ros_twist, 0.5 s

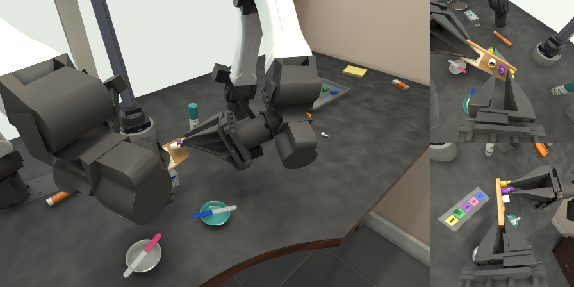R 273 -28 143, -30 64 -71, 44 75 49, 8. L 247 39 139, -45 -75 -48, -81 57 -13, 21. Camera 623 -146 447, -66 43 -61, 54 84 0

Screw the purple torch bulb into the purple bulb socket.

right_twist: {linear: {x: 0.000, y: 0.000, z: 0.000}, angular: {x: 0.00, y: 0.00, z: 0.00}}
right_gripper: {position: 0.000}
left_twist: {linear: {x: 0.004, y: 0.002, z: -0.003}, angular: {x: 0.75, y: 1.25, z: 0.82}}
left_gripper: {position: 0.019}
